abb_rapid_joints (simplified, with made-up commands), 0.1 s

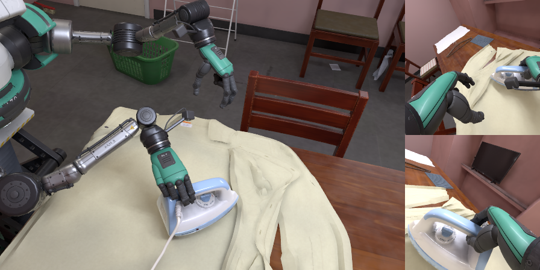R joints 71 7 -54 77 -7 -104 91, 675 -81 132, 33 -9 -94, 58 -77 28, 8, tips 14 33 123, 23 58 125, 6 53 123, -10 42 57, -22 41 51. L joints 92 28 -44 71 63 -91 23, 665 150 286, -12 -18 -98, -97 21 8, 69, tips 15 -5 125, 24 -89 126, 6 -89 125, -10 -40 66, -21 -39 60. Torso joints 179. Camera 833 -632 840, -17 74 -65, 96 27 5
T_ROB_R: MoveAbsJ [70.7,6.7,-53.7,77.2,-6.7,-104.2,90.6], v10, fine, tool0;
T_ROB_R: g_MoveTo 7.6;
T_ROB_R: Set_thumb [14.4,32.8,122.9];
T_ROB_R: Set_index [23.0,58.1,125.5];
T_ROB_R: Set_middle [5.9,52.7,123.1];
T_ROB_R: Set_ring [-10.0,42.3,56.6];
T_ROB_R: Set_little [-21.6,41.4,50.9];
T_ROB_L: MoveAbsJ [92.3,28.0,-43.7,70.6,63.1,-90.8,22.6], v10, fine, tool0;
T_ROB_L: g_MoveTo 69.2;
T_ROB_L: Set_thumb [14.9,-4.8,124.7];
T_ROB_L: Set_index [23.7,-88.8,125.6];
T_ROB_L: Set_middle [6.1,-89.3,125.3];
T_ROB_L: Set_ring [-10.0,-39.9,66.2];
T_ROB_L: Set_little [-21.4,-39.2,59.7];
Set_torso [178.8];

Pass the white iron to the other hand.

T_ROB_R: MoveAbsJ [71.5,9.2,-52.3,82.4,-4.5,-102.5,85.7], v300, fine, tool0;
T_ROB_R: g_MoveTo 0.0;
T_ROB_R: Set_thumb [17.4,53.2,116.4];
T_ROB_R: Set_index [20.5,41.6,118.7];
T_ROB_R: Set_middle [5.6,48.3,120.8];
T_ROB_R: Set_ring [-10.8,42.9,56.0];
T_ROB_R: Set_little [-21.3,41.4,50.7];
T_ROB_L: MoveAbsJ [92.4,26.6,-44.2,70.6,62.4,-90.6,23.8], v60, fine, tool0;
T_ROB_L: g_MoveTo 69.5;
T_ROB_L: Set_thumb [15.1,-4.8,124.7];
T_ROB_L: Set_index [23.7,-88.9,125.6];
T_ROB_L: Set_middle [6.8,-89.6,125.3];
T_ROB_L: Set_ring [-10.0,-40.0,66.7];
T_ROB_L: Set_little [-21.1,-38.9,60.1];
